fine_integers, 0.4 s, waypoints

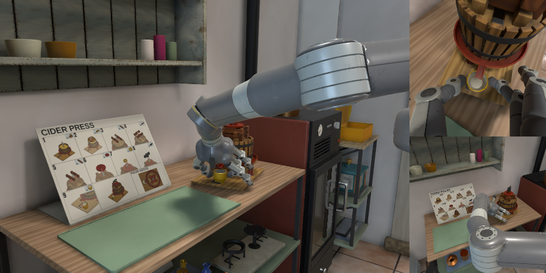R 662 106 43, 31 -56 -77, -84 -54 5, 46, tips 0 -37 175, 30 95 176, 0 32 178, -30 96 176. Camera -27 891 381, 68 -70 -20, -72 -70 0
66203,10582,4343,23438,-12426,8082,4631,0,-3716,17545,3034,9525,17622,0,3245,17817,-3034,9587,17559

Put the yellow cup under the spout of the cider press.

66209,10601,4425,23436,-12426,8081,6101,0,-4346,17545,3034,12059,16031,0,4095,17815,-3034,12231,15915
